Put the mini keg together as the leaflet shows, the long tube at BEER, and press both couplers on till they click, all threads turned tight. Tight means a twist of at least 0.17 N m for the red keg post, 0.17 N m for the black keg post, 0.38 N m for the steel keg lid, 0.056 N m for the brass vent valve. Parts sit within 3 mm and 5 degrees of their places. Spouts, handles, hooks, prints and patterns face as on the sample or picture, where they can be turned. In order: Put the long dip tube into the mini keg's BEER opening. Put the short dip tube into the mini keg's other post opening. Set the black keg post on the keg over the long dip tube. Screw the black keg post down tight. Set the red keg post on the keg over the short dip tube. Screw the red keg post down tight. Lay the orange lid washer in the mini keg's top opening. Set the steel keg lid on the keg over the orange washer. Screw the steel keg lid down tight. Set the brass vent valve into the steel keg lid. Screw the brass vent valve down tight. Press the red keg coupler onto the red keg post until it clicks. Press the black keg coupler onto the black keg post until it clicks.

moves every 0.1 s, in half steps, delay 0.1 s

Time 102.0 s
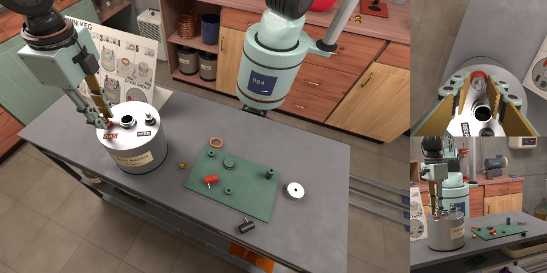C555 R428619346500600500509500600033e499459402

R500500500500420500500
R500500500500444500500
R500500500500478500500
R500500500500496500500
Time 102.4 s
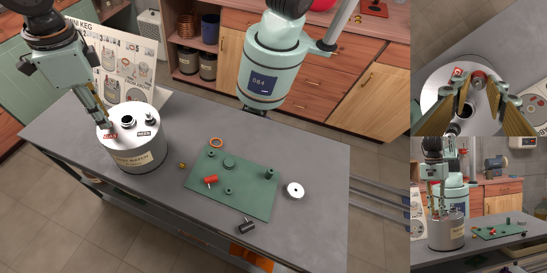C555 R428619346500600500455500589033e499459402

R500500500500500500483
hold
hold
hold
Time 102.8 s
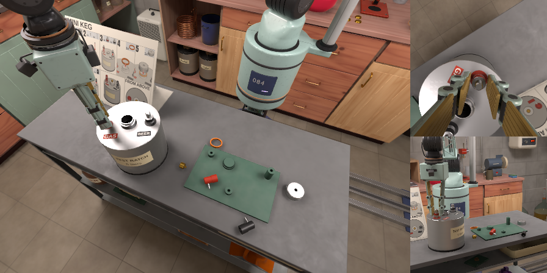C555 R428619346500600500454500589030e499459402

hold
hold
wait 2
R500500500500534500500
R500500500500568500500
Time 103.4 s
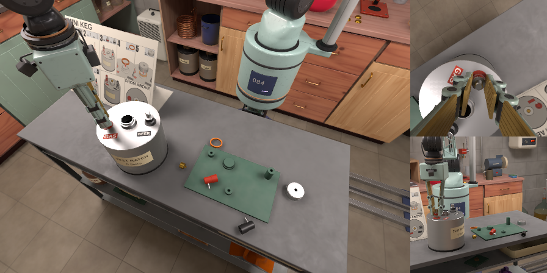C555 R428619346500600500457500590024e499459402

R500500500500580500500
R500500500500578500500
R500500500500578500500
R500500500500578500500
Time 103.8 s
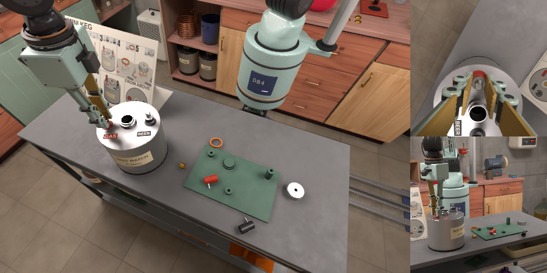C555 R428619346500600500516500599024e499459402

R500500500500578500500
R500500500500578500500
R500500500500580500500
R500500500500580500500
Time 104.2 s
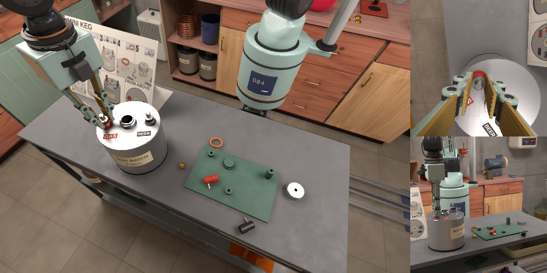C555 R428619346500600500569500572024e499459402

R500500500500578500500
R500500500500578500500
R500500500500580500500
R500500500500578500500
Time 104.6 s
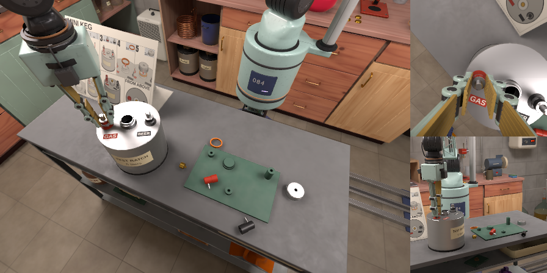C555 R428619346500600500598500520024e499459402

R501500501500578500500
R501500501500578500500
R501500501500580500500
R501500501500580500500
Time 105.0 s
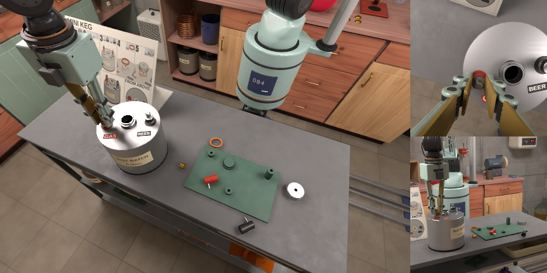C555 R428620346500600500592500461024e499459402

R501500501500578500500
R501500501500578500500
R501500501500580500500
R501500501500580500500
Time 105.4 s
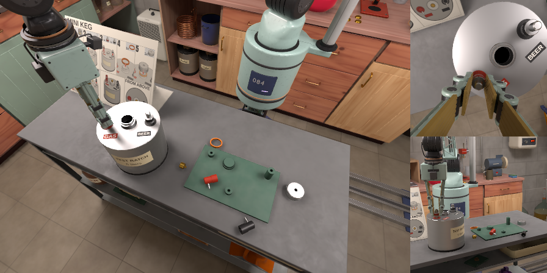C555 R428620346500600500553500415024e499459402

R501500501500578500500
R501500501500578500500
R501500501500578500500
R500500500500578500500
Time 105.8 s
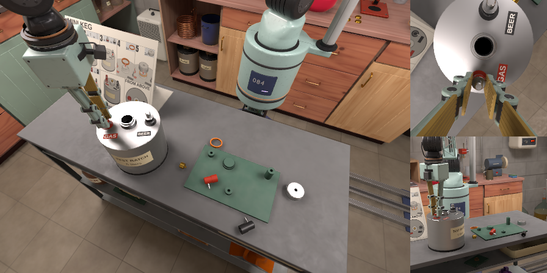C555 R428620346500600500496500400024e499459402

R500500500500580500500
R500500500500580500500
R500500500500578500500
R500500500500578500500
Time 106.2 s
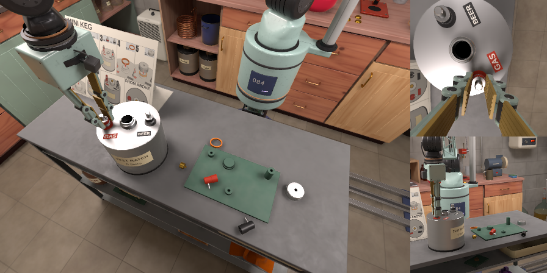C555 R428620346500600500440500420024e499459402

R500500500500580500500
R500500500500580500500
R500500500500578500500
R500500500500578500500
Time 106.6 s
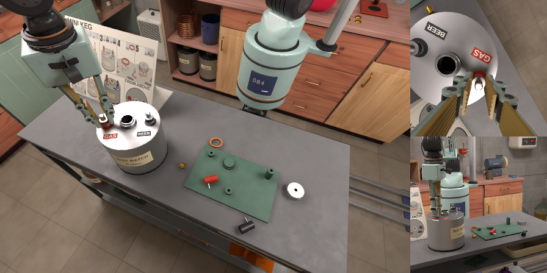C555 R428620346500600500405500469024e499459402

R500500500500578500500
R500500500500578500500
R500500500500580500500
R500500500500580500500
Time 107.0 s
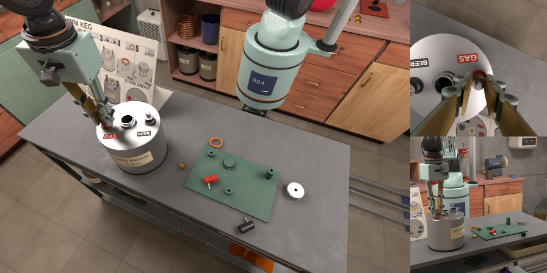C555 R428620347500600500404500528024e499459402

R500500500500572500510
R500500500500544500506
R500500500500516500500
hold
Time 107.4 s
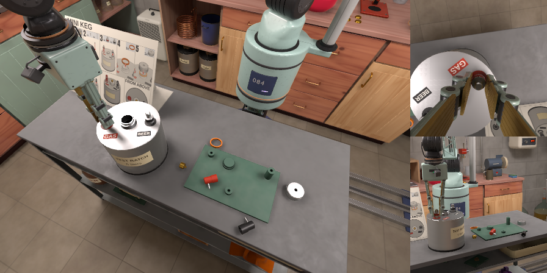C555 R428620347500600500425500566030e499459402

R500500500500494500500
R500500500500466500500
R500500500500436500500
R500500500500422500500
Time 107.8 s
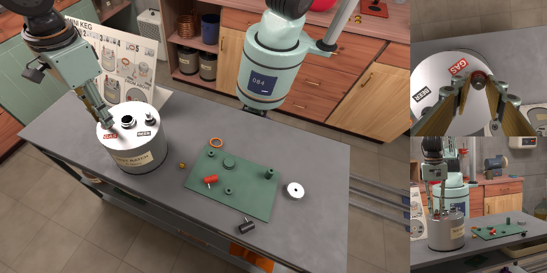C555 R428620347500600500415500552030e499459402

R500500500500420500500
R500500500500420500500
R500500500500420500500
R500500500500422500500
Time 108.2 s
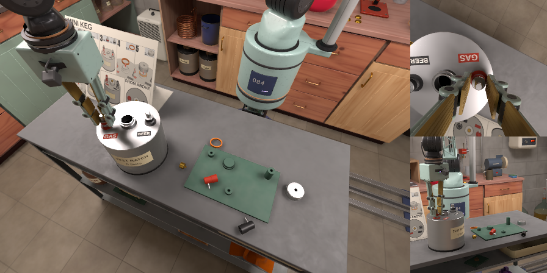C555 R428620347500600500400500494030e499459402

R500500500500422500500
R500500500500420500500
R500500500500420500500
R500500500500422500500
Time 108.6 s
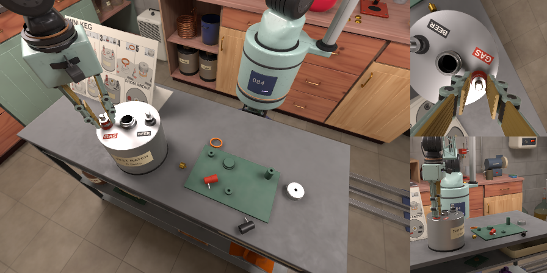C555 R428620346500600500422500438030e499459402

R500500500500422500500
R500500500500422500500
R500500500500422500500
R500500500500422500500
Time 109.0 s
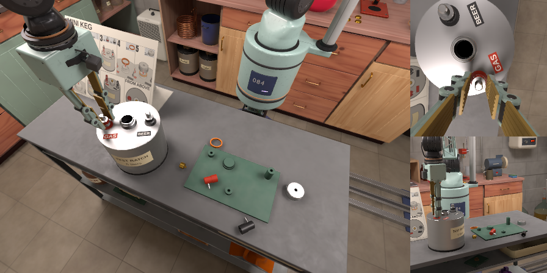C555 R428620346500600500464500407030e499459402

R500500500500420500500
R500500500500420500500
R500500500500422500500
R500500500501422501500
